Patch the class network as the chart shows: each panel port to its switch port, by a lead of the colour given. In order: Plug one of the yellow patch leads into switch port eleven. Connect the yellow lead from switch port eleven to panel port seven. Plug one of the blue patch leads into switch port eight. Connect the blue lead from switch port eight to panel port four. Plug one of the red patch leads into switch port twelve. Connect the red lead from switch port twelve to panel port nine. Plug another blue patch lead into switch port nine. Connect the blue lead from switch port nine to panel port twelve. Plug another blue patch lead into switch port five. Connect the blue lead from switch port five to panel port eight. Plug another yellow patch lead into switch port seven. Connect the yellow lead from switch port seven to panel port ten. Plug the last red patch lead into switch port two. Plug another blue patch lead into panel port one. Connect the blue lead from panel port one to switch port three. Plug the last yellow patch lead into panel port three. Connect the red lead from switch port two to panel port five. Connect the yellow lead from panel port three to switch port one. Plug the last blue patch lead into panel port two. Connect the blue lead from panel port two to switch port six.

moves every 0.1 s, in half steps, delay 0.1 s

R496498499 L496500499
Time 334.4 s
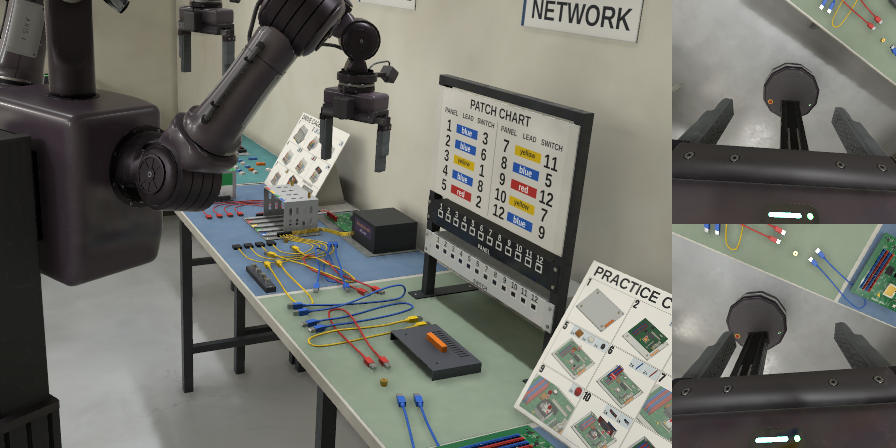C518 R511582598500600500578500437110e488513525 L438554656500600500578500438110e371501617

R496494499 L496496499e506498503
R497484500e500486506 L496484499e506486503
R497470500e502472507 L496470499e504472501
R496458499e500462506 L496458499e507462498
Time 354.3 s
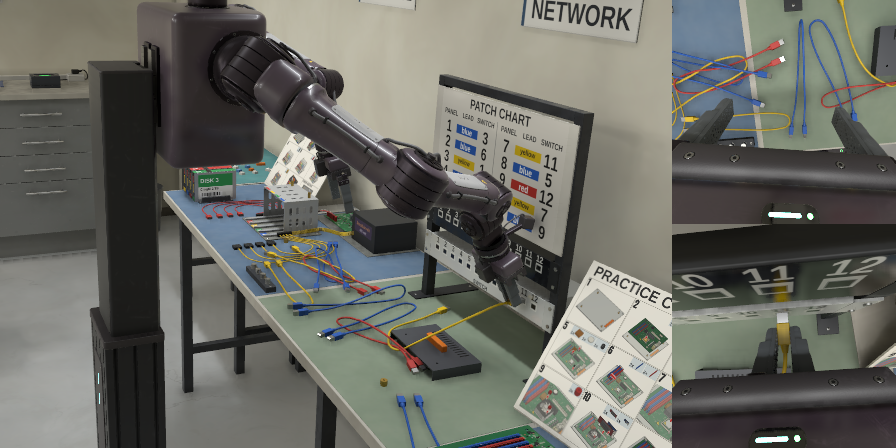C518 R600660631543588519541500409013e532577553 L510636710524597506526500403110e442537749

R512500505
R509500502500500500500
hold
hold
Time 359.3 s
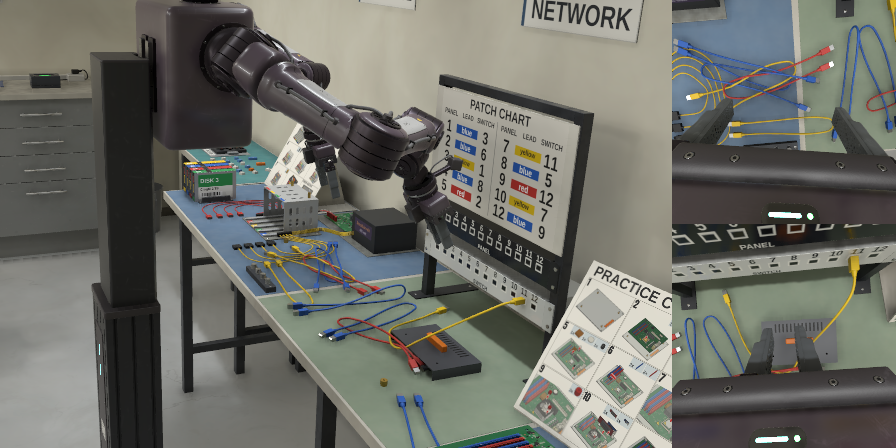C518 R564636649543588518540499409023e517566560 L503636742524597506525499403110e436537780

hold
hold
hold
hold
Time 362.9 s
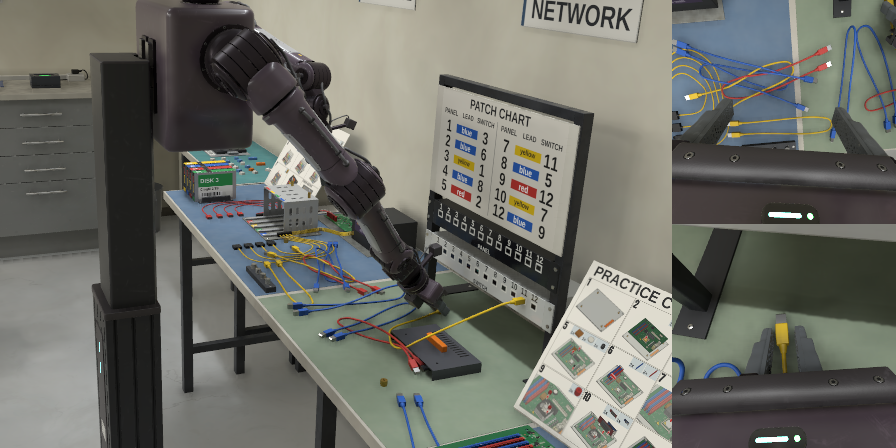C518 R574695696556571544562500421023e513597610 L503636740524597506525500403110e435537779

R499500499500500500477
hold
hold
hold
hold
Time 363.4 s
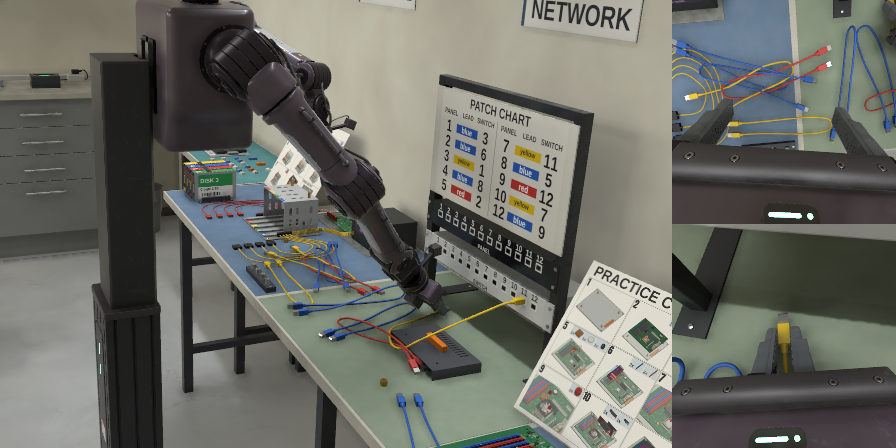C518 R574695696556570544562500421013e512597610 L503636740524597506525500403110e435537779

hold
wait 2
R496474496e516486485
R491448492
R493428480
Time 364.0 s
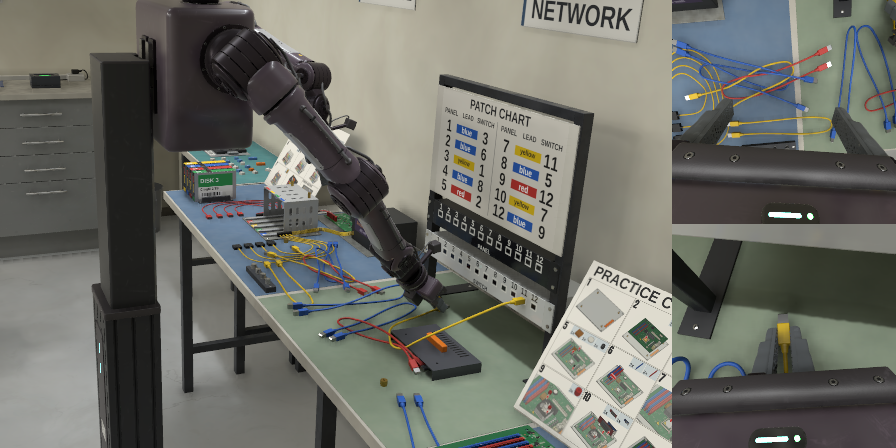C518 R573690695556571543562500421013e516594605 L503636740524597506525500403110e435537779

R490420469500504500500
R492414455500508500500e519464426
R493412442500510500500e516460423
R497412435500510500500e508458423
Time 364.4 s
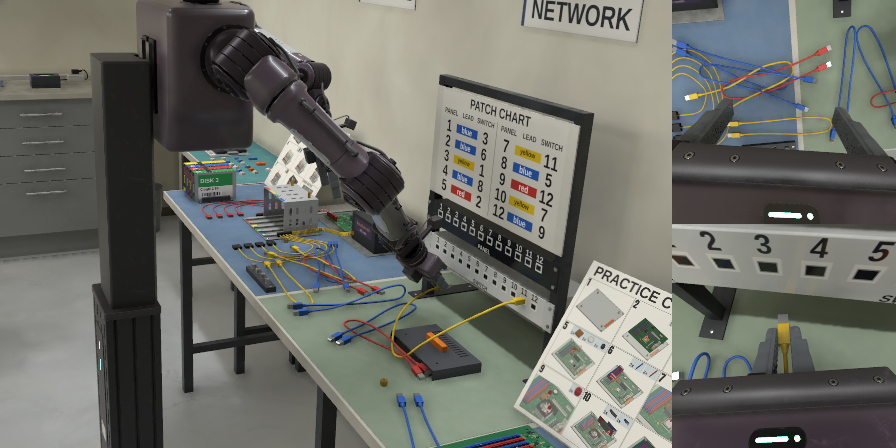C518 R571672686558571541558500418013e520587588 L503636740524597506525500403110e435537779

R497412435500510500500e499460426
R497412435500512500500e497460429
R497412435500512500500e493460434
R497412435500512500500e489458438
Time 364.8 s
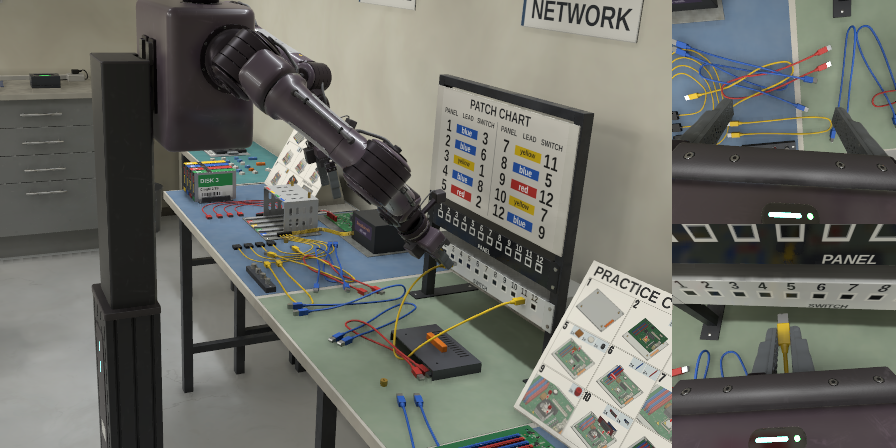C518 R571653672561571536551500414013e519577571 L503636740523597506525500403110e435537779

R494412435500512500500e487456443
R497416438500512500500e486458450
R503426443500510500500e488462459
R514456461500508500500
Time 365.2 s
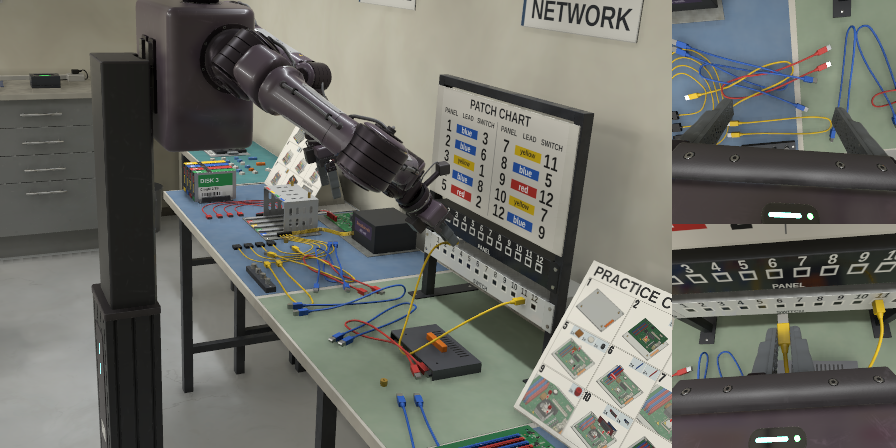C518 R571635658563571531543500410013e516567559 L503636740524597506525500403110e435537779

R525488485500506500500
R534516504
R539530514
R535524515
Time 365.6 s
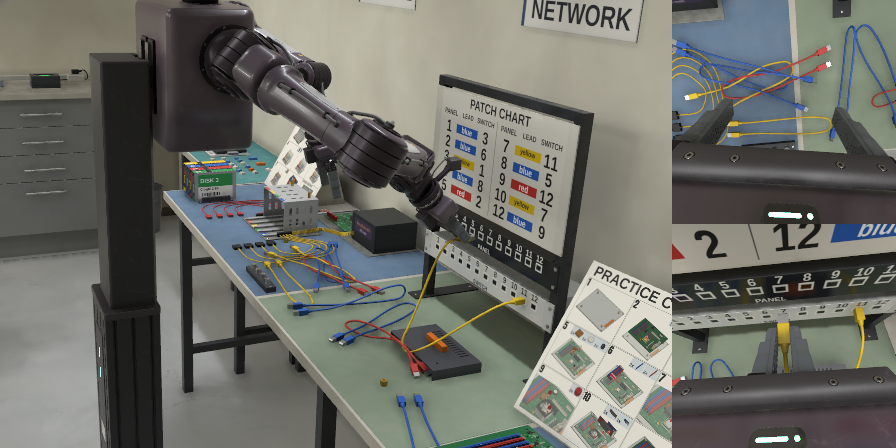C518 R578637658564571529541500409013e517569561 L504636740523597506525500403110e435537779

R527510511
R517500508
R510496504
hold
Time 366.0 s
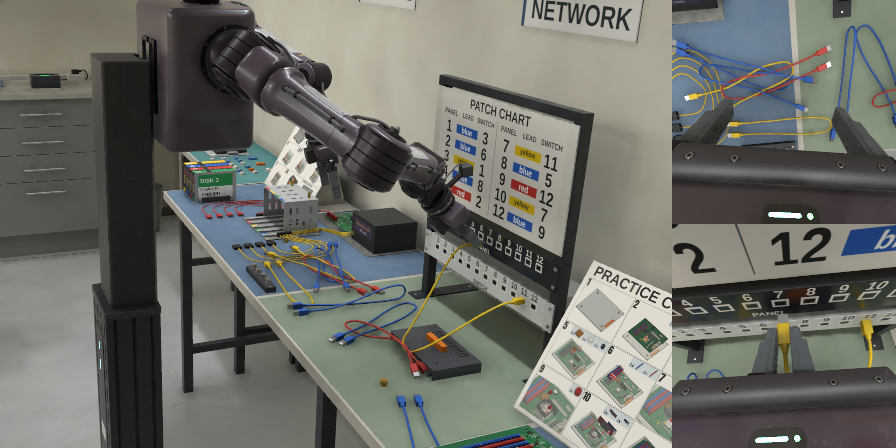C518 R583638660564571529541500409013e518571564 L503636740524597506525500403110e435537779

R500498500
hold
hold
hold
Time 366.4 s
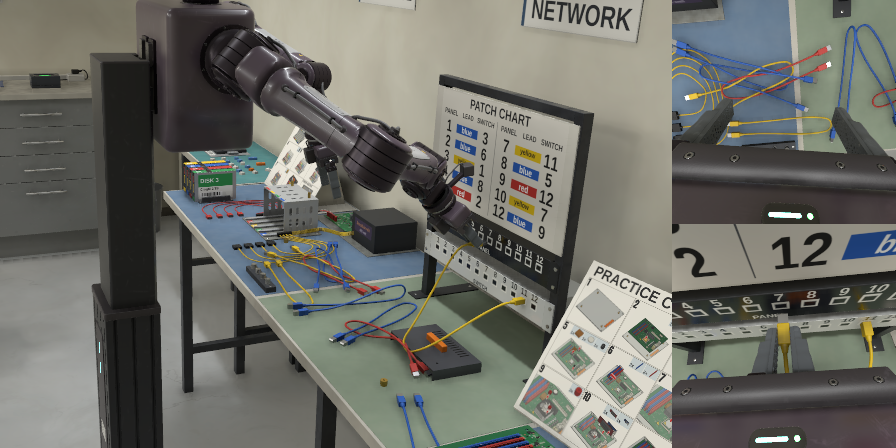C518 R583639660564571529541500409013e519571564 L503636740524597506525500403110e435537779

hold
hold
R497498500
hold
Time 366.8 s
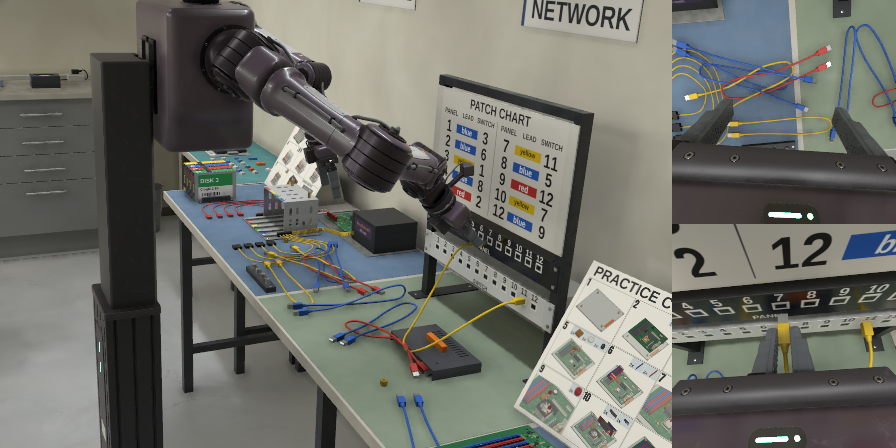C518 R583638660564571529541500409013e519571564 L503636740524597506525500403110e435537779

hold
hold
hold
hold
hold
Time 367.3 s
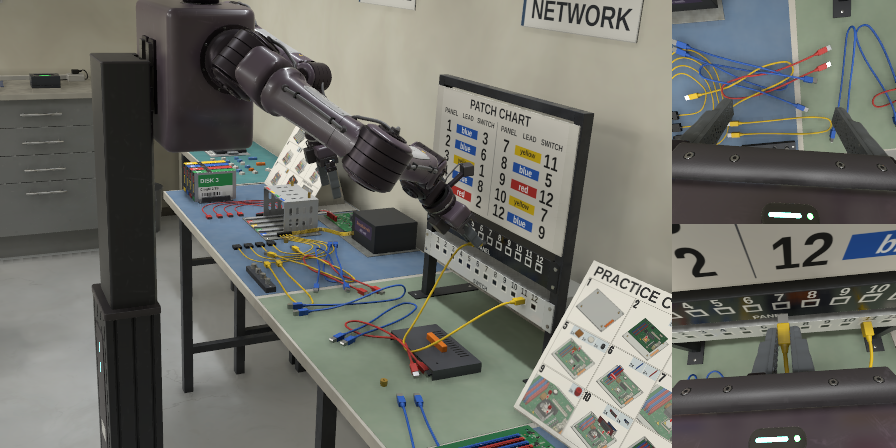C518 R583639660564571529541500409013e519571564 L503636740524597506525500403110e435537779

R501496501
R503496503499500501500
R507496504
R509498505
R510498507
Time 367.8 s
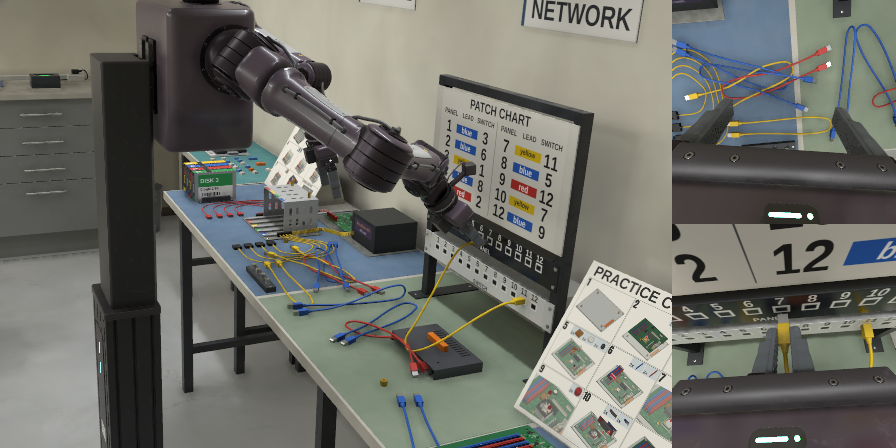C518 R585638661564572529541500409013e519571566 L503636740524597506525500403110e435537779

R512498505
R510498504
R512500505
R510500504
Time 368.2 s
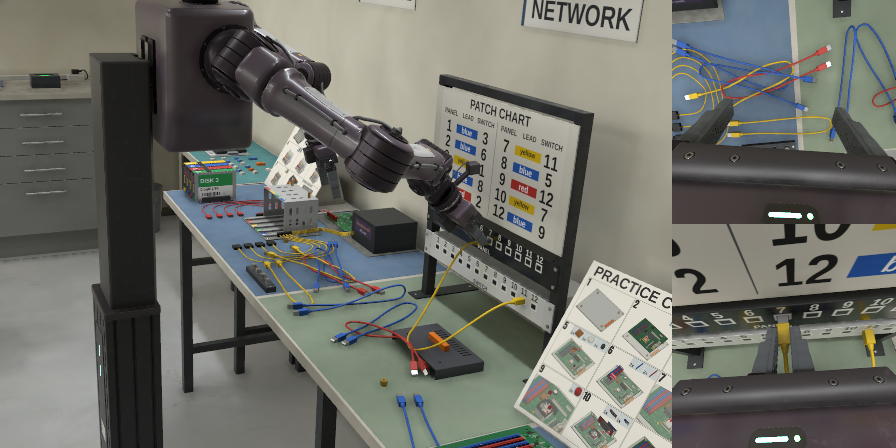C518 R587638662563572529541500409013e520572568 L503636740524597506525500403110e435537779

hold
hold
R513496504501500499500
R520494508501500496500
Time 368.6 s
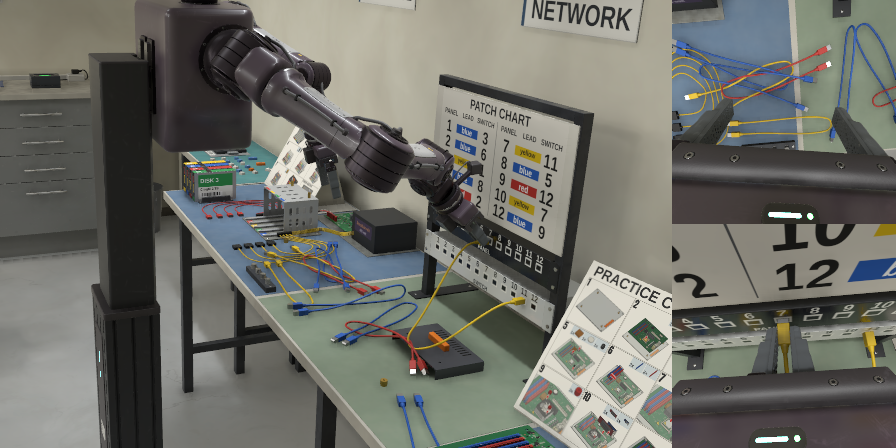C518 R587638662563572529541500409013e520572568 L503636740524597506525500403110e435537779

R526492510503502494500
R529490513504502493500
R526490510
R524490509
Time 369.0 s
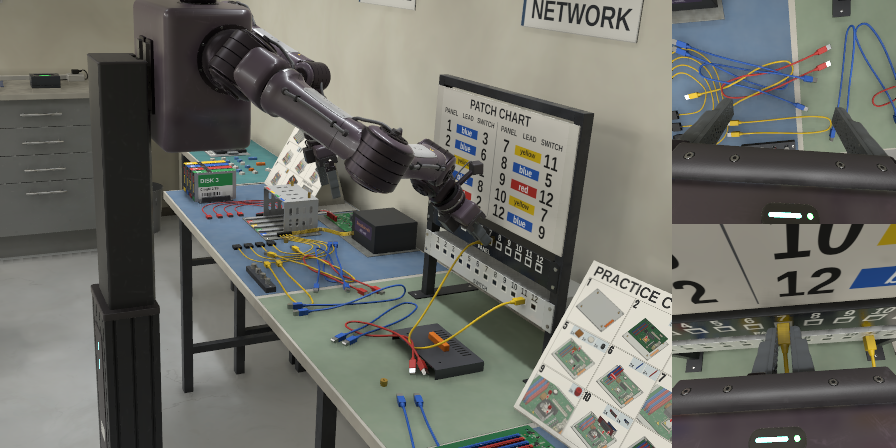C518 R588638663564571529542499409013e521572569 L503636739524597506525500403110e436537779

R516492506503502497500
R507494501e501492499
R500496500501500499500
R494498497
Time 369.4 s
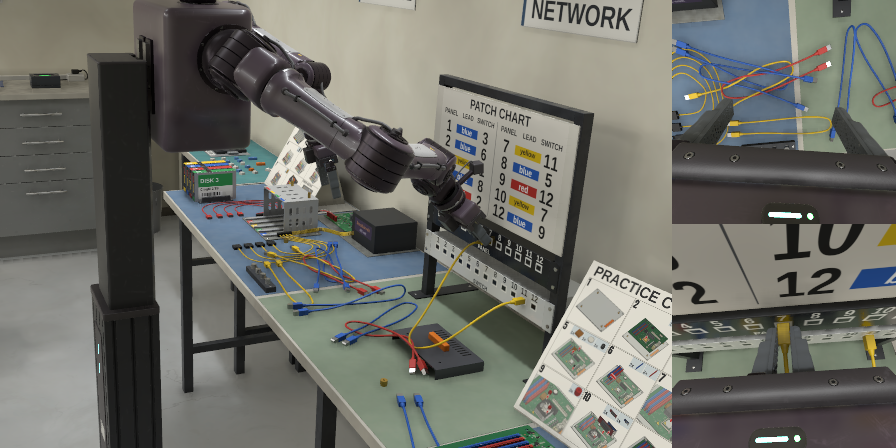C518 R588638663564572528541500409013e521571569 L504636740524597506525500403110e436537779

R494498497
hold
hold
hold
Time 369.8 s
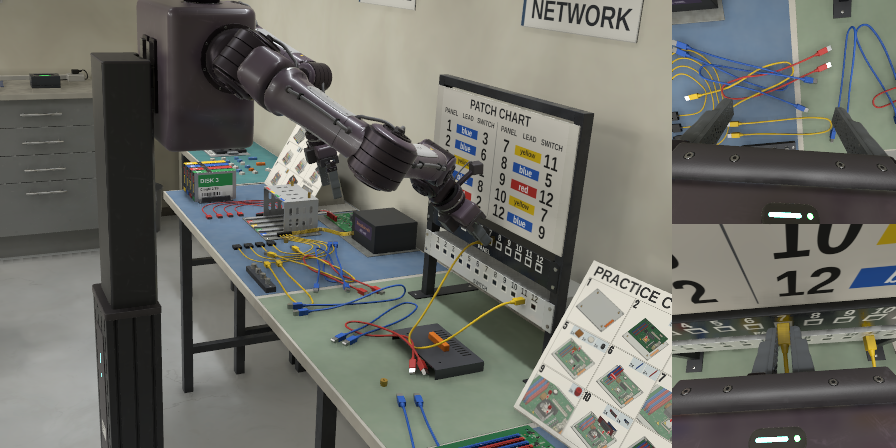C518 R588638663564571529541500409013e521571568 L504636740523597506525500403110e435537779

R494498497501500501510
hold
hold
hold
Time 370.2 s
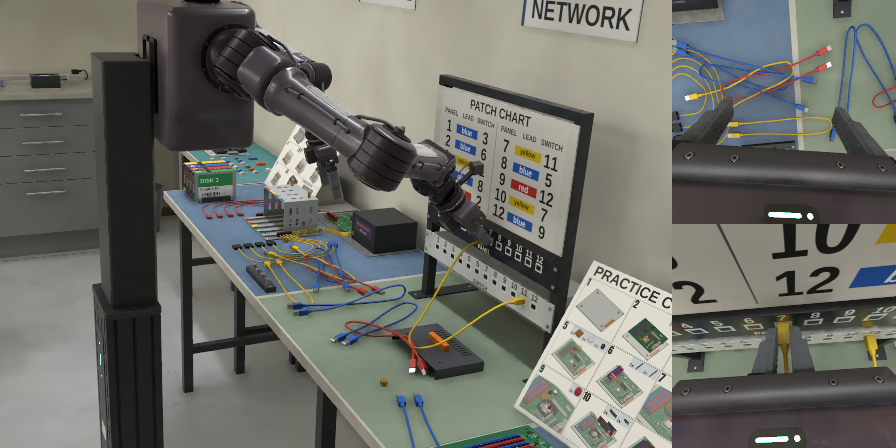C518 R588638663564571529541501409013e520571568 L504636740523597506525500403110e435537779

hold
hold
R496498499
R483488495
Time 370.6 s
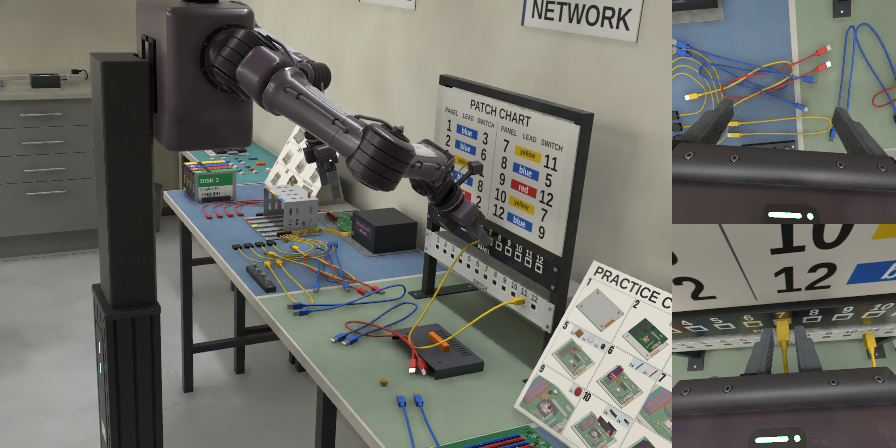C518 R587638662564571529541501409023e520571567 L503636740524597506525500403110e435537779

R465476485
R448466474
R435460470
R429464471500496500500
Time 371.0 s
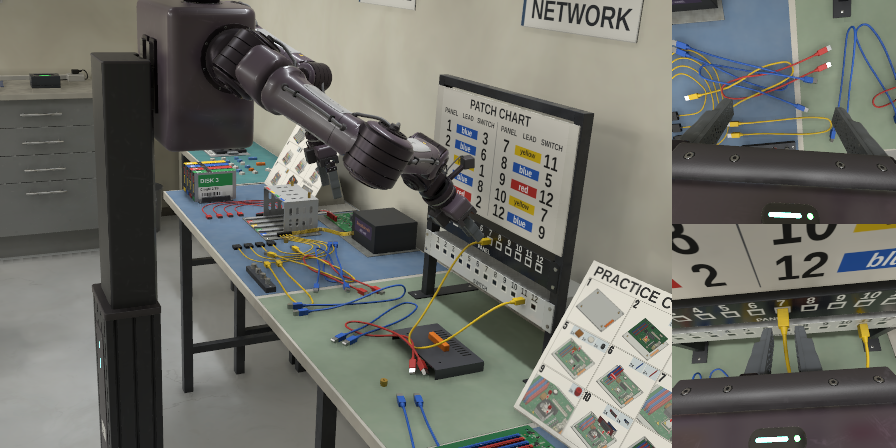C518 R579632658563572529541500409023e517567560 L504636740524597506525500403110e435537779

R435470473499490501500
R450484481499478501500
R466496490499470501500
R474504496499466501500
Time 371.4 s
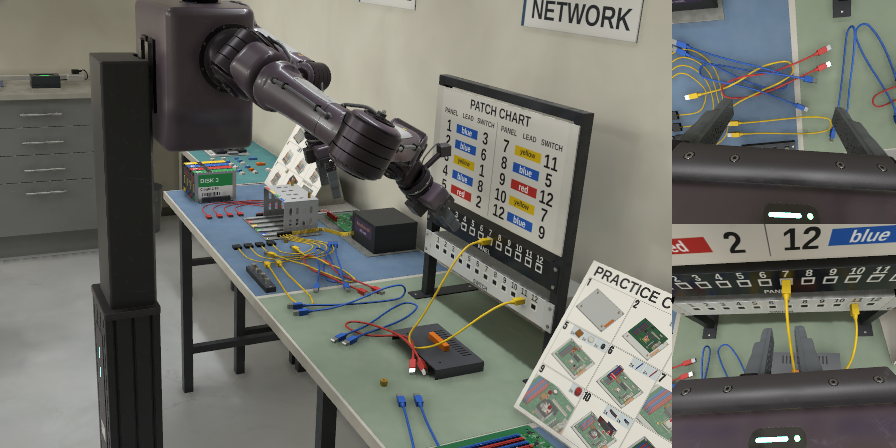C518 R567627653559572536552500415023e511561551 L503636740524597506525500403110e435537779

R476506497497462503500
R474506496497460503500
R476504497499462501500
R476504497499464501500
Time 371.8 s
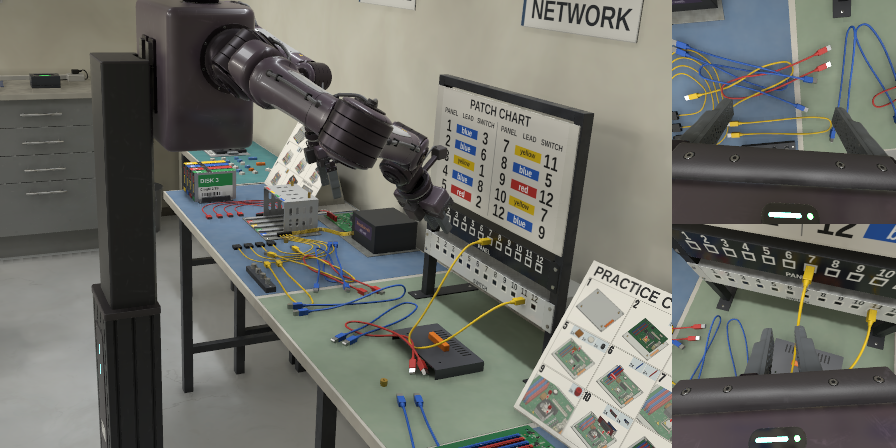C518 R561629653545574550574500433023e508556547 L504636740524597506525500403110e435537779

R476504497499462501500
R476504497499462501500
R476504497497462503500
R476506497496462502500
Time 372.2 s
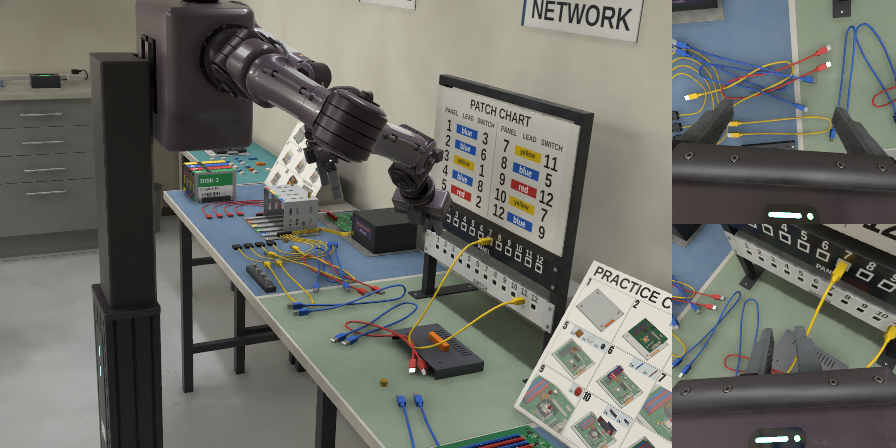C518 R556630652528575560590500457023e506554545 L503636740524597506525500403110e435537779

R477506498497462500500
R476506497497464500500
R476504497497464500500
R474504498497462500500e519502515
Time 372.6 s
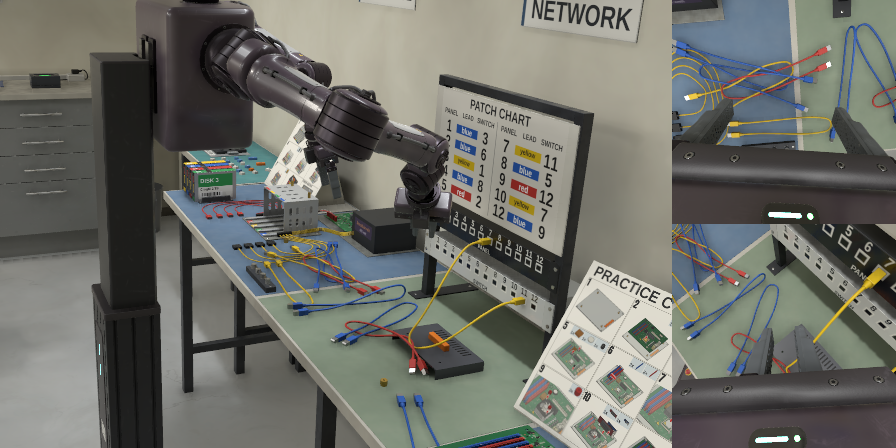C518 R552632651510577563599500485023e507554546 L503636740524597506525500403110e435537779

R476504500497462500500
R476504500497462500500
R474506498497462500500
R476506497497462500500
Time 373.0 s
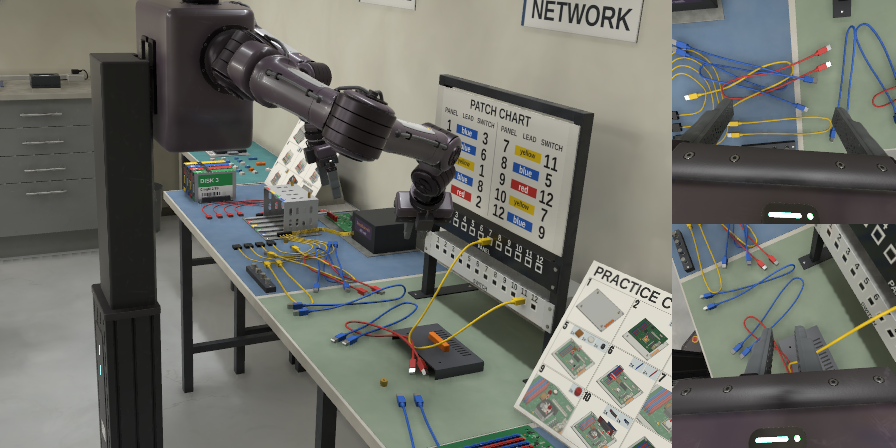C518 R547633651491578562599500514023e511555550 L503636740523597506525500403110e435537779

R476506497496464499500
R476504500496464499500
R474504498496462499500
R476504500497462497500
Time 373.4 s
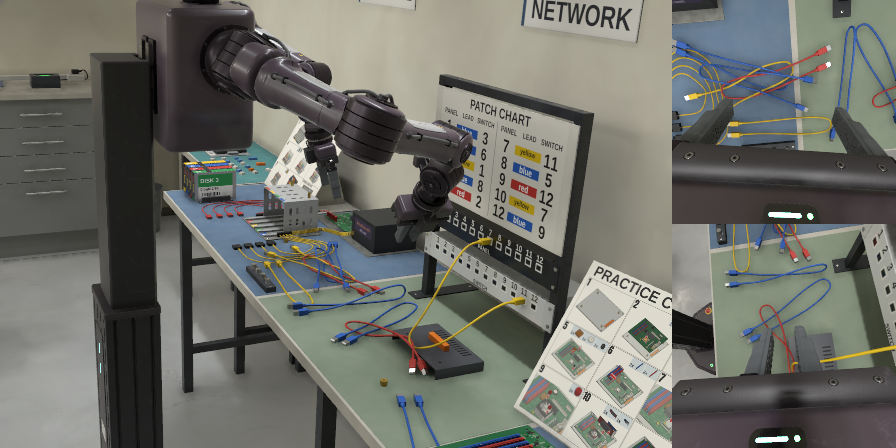C518 R542634650475579555591500542023e517557555 L503636740524597506525500403110e435537779

R474506498499462499500
R474506498497462500500
R476504500496462499500
R474504498497462497500
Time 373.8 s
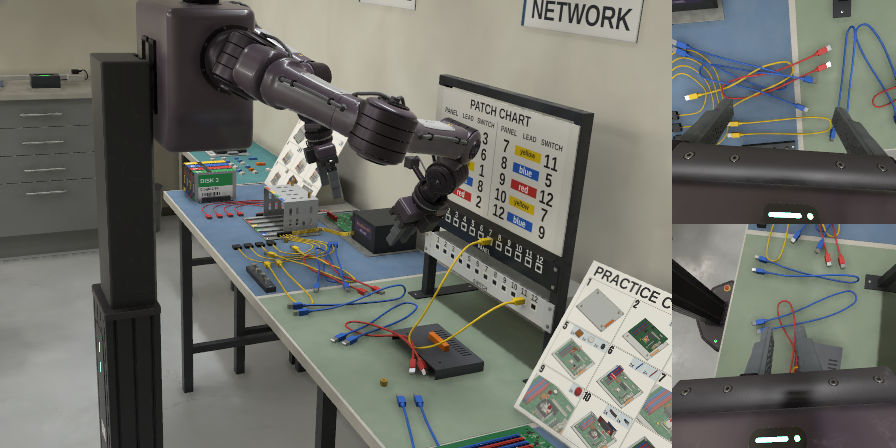C518 R537636650461581544575500567023e522559563 L503636740524597506525500403110e435537779

R474504498497464497500e529490540
R474506498497464497500e530478541
R474504498500462497500e530476544
R474504498500462497500e529474545
